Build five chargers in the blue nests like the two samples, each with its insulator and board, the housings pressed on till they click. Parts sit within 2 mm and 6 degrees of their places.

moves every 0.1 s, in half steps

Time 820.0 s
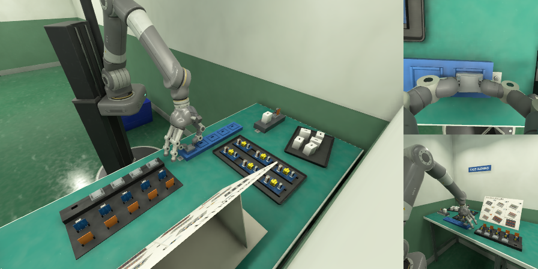C538 R483632394514597481423498436028t500472658i530599673m500523660r470599673e414508462

R500510500
R500510500
hold
hold
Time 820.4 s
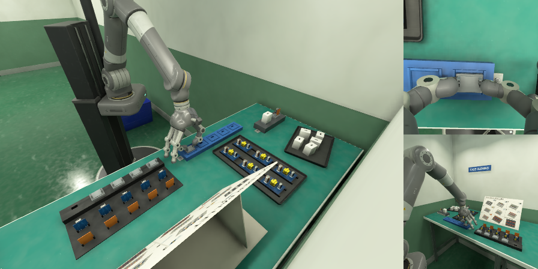C538 R483633394514597481423498436029t500471658i530599673m500523660r470599673e414508462

Rt500503499m500495498
R500500500t500501500m500498500
Rt500499500m500501500
Rt500498500m500502500
Rt500496500m500504500
Rt500497500i500503498m500505500r500503498
Rt500499500i500513493r500513493
R501494502t500498500i500518489m500504500r500518489
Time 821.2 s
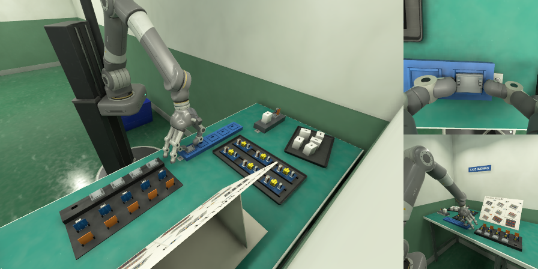C538 R483633394514597481423498436036t500469658i530607669m500528660r470607670e414508462

R501472502t500495500m500506500
R497448500i500512491r500512491
R489430493i500509493m500504500r500509493
R481420482499498498500
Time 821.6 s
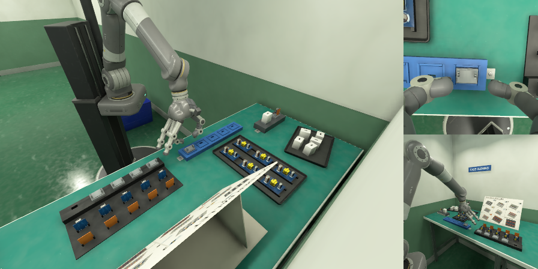C538 R482621393514597481423498436046t500464658i530622659m500534660r470622659e410506465

R456430464
R428448445
R412472432i500501499r500501499
R407492426500498500500
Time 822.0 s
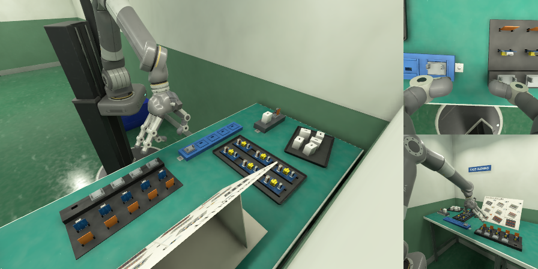C538 R465611381515597480424499435047t500464658i530624657m500534660r470624657e402503466

R406500424
R404500425500498500500
R404500428
R406500427502500499500e477508462
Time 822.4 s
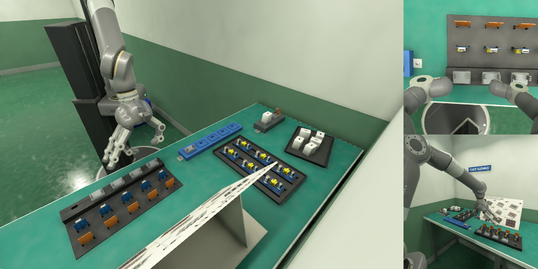C538 R444611364516597481425499434047t500464658i530625657m500534660r470625657e398503461

R404500425e476512458
R404502425500498500500
R406502427
R406504427
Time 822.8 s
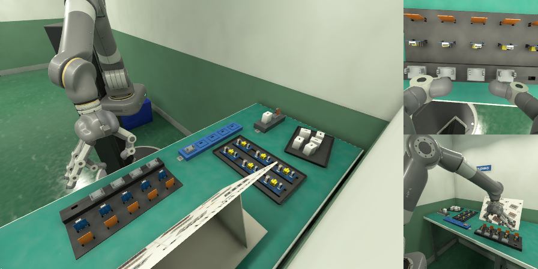C538 R423611347516597482426500433047t500464658i530625657m500534660r470625657e393507451

R414520433499500498500
R428538445
R453552463
R477560480
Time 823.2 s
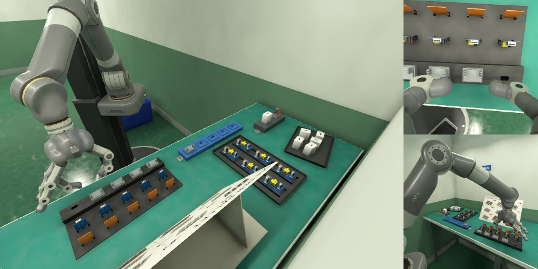C538 R409621337517597482426501433047t500464658i530625657m500534660r470625657e390512440

R492554493
R497542500
R500522503
R501506502
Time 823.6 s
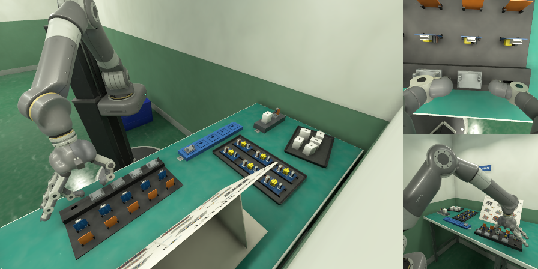C538 R408628336517597482426500433047t500464658i530625657m500534660r470625657e390515436

hold
R501498502500498500500
hold
R500500500
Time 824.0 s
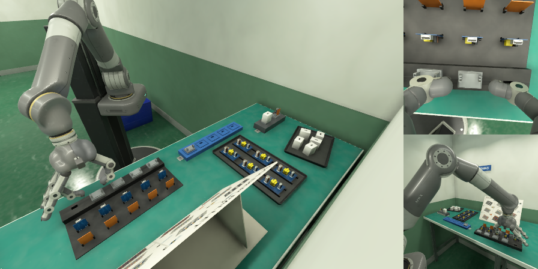C538 R409628336517597482426500432047t500464658i530625657m500534660r470625657e390515436

R500502500t500503500m500496500
R500508500t500504500m500495500
R500516500m500495500
R500518500t500506500m500495500
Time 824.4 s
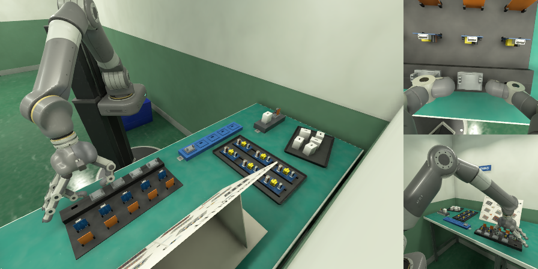C538 R409631336517597482426500432039t500467658i530625657m500529660r470625657e390516435

R500516500t500506500m500495500
R500510500m500495500
R500506500t500503500m500495500
Rt500503500m500495500
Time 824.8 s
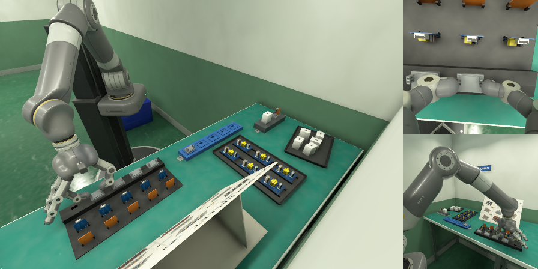C538 R409633336517597482426500432029t500472658i530625657m500524660r470625657e390516434

Rt500503500m500499500
Rt500500499i500499501m500498499r500499501
Rt500501498i500493506m500495498r500493506
hold
Rt500503498i500492506m500494498r500492506
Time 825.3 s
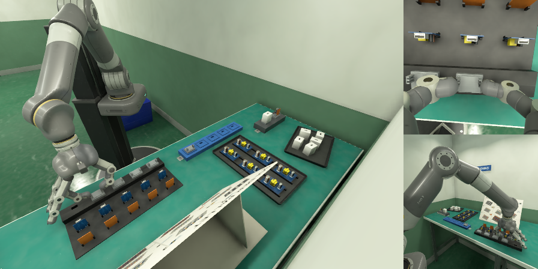C538 R409633336517597482426500432028t500471658i530619662m500523660r470619662e390516434

R500496500t500504498i500492506r500492506
R500474500i500492506r500492506
R503446500i500492505r500492505e492484522
R508424507i500492505r500492505
